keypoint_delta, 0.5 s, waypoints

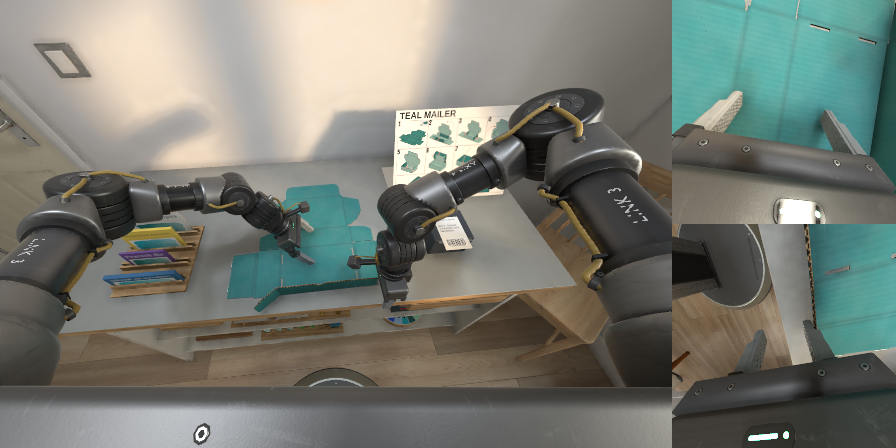R 123 609 243, 0 100 -5, -11 5 99, 52. L -81 647 415, 53 85 5, 9 0 -100, 110. Base. Head 0 53. Camera 666, 0 79 61, 100 0 0

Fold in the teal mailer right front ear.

R469503546498504508497496517 L501508500498502494498502503 B500500500
